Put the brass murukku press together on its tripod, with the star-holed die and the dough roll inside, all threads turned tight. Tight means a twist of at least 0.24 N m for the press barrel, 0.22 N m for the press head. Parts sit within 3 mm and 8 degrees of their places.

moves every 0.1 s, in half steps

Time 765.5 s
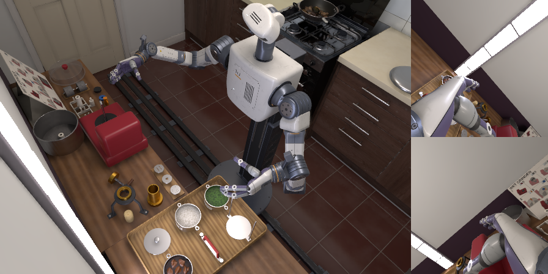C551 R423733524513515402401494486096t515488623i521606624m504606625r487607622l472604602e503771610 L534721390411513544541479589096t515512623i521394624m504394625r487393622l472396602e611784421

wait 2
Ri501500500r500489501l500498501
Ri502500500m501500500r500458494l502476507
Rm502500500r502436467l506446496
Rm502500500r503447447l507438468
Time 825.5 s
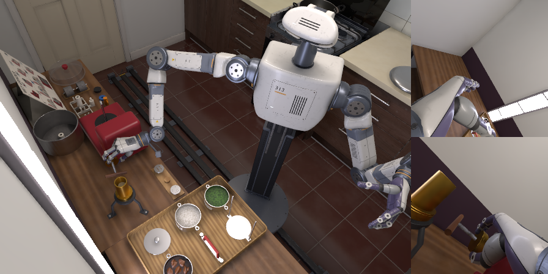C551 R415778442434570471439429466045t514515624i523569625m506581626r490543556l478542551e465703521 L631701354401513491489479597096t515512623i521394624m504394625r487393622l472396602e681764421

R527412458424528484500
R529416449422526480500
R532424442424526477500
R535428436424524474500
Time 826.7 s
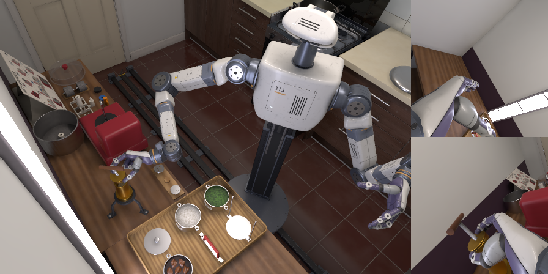C551 R432755408442531425420491559045t514516624i523569625m506582626r490543556l478542551e470729509 L631701354401513491489479597096t515512623i521394624m504394625r487393622l472396602e681764420

R500534500e541568509
hold
R500496500499500502500t500524495i500498499m501478494
hold
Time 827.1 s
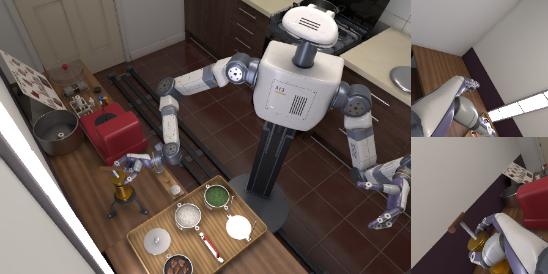C551 R432758409442529424420495560045t515516624i523569625m506582626r490543556l478542551e475737510 L631701354401513491489479597096t515512623i521394624m504394625r487393622l472396602e681764421

hold
R503502500497500508500e509516502
R503504500493500515500e526538502
R504508501494500521500e540554503
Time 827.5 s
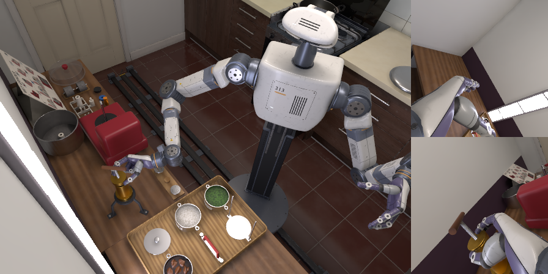C551 R432758408440523423420492560045t514516624i523569624m506582626r490543556l478542551e477741510 L631701354401513491489479597096t515512623i521394624m504394625r487393622l472396602e681765420

R503506502493500522500e548558504
R503506502494500518500
Re518520499
hold
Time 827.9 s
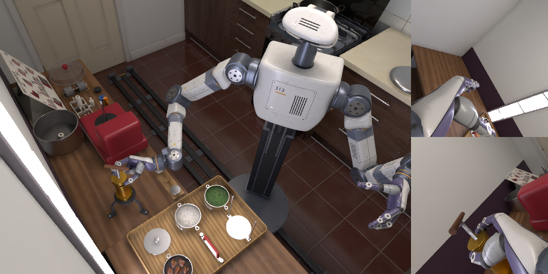C551 R432759408438514423421485560045t514516624i523569624m506582626r490543556l478542551e484749511 L631701354401513491489479597096t515512623i521394624m504394625r487393622l472396602e681764420

hold
hold
R500502500502500494500
R503506500504500488500e509510502
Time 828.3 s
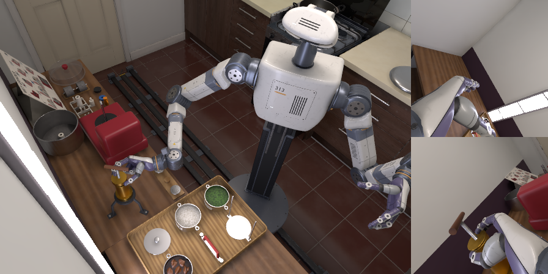C551 R432759408438517423421487560045t514516624i523569624m506582626r490543556l478542551e484749511 L631701354401513491489479597096t515512623i521394624m504394625r487393622l472396602e681764421

R503510500503500490500t502524495i500499500m500478493
R503514500501502496500e524526496
R501510498500516500500e544548469
R504510495500534500500e570570435
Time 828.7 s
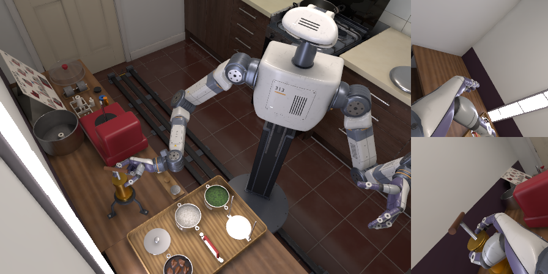C551 R432762409436519426423489563045t515516624i524569624m506582626r490543556l478542551e489755509 L631701354401513491489479597096t515512623i521394624m504394625r487393622l472396602e681764420

R506506492500544500500e575568409
R507506491500548500500
R506506489500554500500
R503504490499554502500e545514383
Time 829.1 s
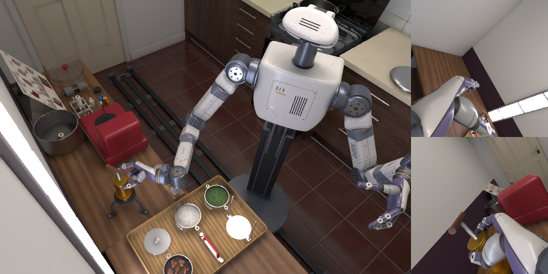C551 R432763408413520455453489588045t515516624i524569624m506582626r490543556l478542551e502765489 L631701354401513491489479597096t515512623i521394624m504394625r487393622l472396602e681764420

R505506491499544502500e547508400
R503506492500534500500e544504420
R502504494500536500500e544496413
R501502493500538500500
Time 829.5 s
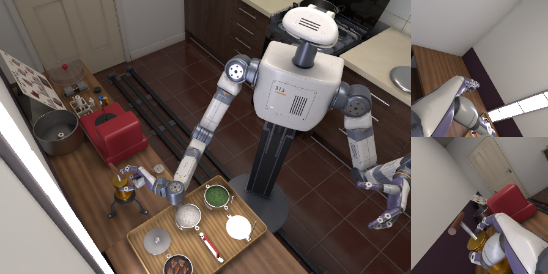C551 R432764407405519477475489596045t515516624i524569624m506582625r490543556l478542551e511766470 L631701354401513491489479597096t515512623i521394624m504394625r487393622l472396602e681765420

R501502496500528500500
R501502498
hold
hold
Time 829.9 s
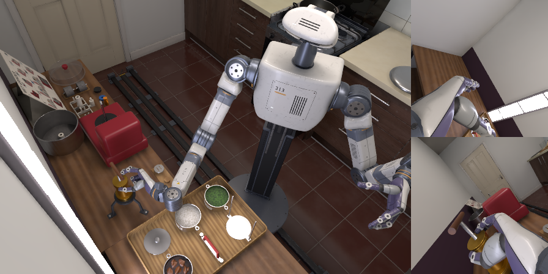C551 R432764407402519489487489599045t515516624i524569624m507582625r490543556l478542551e513764462 L631701354401513491489479597096t515512623i521394624m504394625r487393622l472396602e681764420

R502502501t501512498i499500500m499489497
R503502500t500501500i500501500m500500501
R504502501t500498500i500502500m500502500
R506502502t500496500i500504500m500504500
R509502502t500490500i500516501m500509499r500499502l500499501
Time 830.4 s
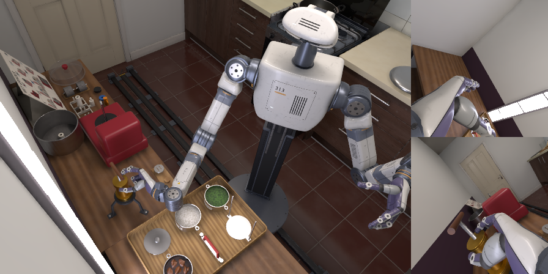C551 R433764407402519489487489599050t515513624i525571624m506585626r490543556l478542551e513764462 L631701354401513491489479597096t515512623i521394624m504394625r487393622l472396602e681765420

R516500502501500498500t500490500i500519501r500497503l501497503
R526490502506498495500t500494500i499519500m500503500r500498506l501498505
R535476504517496491500t500499500m500496500r500499504
R539466505537492478500i499500500r500500503l500500503
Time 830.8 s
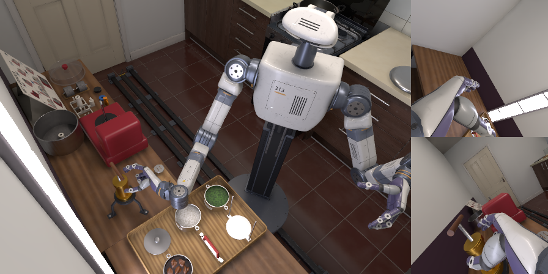C551 R439762408404525489484481597071t515505624i524592625m506589625r490540561l479539556e515766464 L631701354401513491489479597096t515512623i521394624m504394625r487393622l472396602e681765420

R539462505554486469500t500501500i500496500r500501504l500501503
R533456503564480463500e506510522
R520454503565474462500r500500502l500500502e512510517
R500450503561470461500i500499500r500500502e499502512
